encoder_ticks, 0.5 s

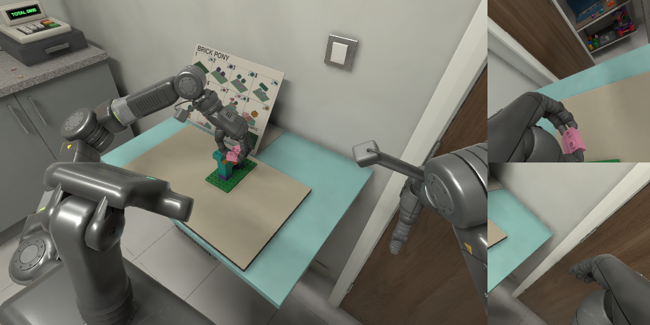R joints 147 65 -79 105 -82 106 -138, 421 -318 295, 0 0 -100, 100 0 0, 96, tips 15 -12 123, 21 106 124, 4 106 125, -13 107 122, -28 104 102. L joints 118 39 -77 89 115 -77 -20, 523 91 167, 0 0 -100, -26 97 0, 26, tips 15 -26 124, 24 -67 125, 6 -66 126, -9 -41 57, -21 -41 52. Torso joints 147. Base. Camera 58 -241 681, 61 39 -69, 53 -85 -1
3718,2785,1149,3246,1112,3253,477,96,15,-12,123,21,106,124,4,106,125,-13,107,122,-28,104,102,3385,2487,1168,3062,3358,1173,1821,26,15,-26,124,24,-67,125,6,-66,126,-9,-41,57,-21,-41,52,147,0,0,2048

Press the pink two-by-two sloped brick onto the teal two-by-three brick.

3718,2785,1149,3245,1113,3254,477,96,15,-12,123,21,106,124,4,106,125,-13,107,122,-28,104,102,3362,2436,1218,2825,3434,984,1487,11,18,-52,115,22,-54,121,5,-52,120,-10,-42,56,-21,-41,52,147,0,0,2048
